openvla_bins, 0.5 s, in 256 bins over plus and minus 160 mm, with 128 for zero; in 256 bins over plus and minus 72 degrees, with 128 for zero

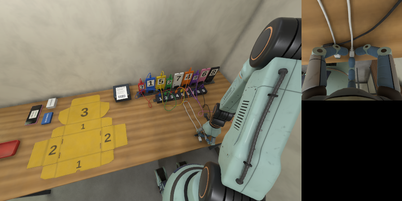R 345 234 721, 1 72 70, 91 28 -31, 21, tips 0 -18 132, 16 9 133, -16 9 133. Base. Camera 1509, 0 -58 -82

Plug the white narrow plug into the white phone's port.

129 133 130 128 128 128 12 128 133 127 122 125 125 134 125 126 128 128 128
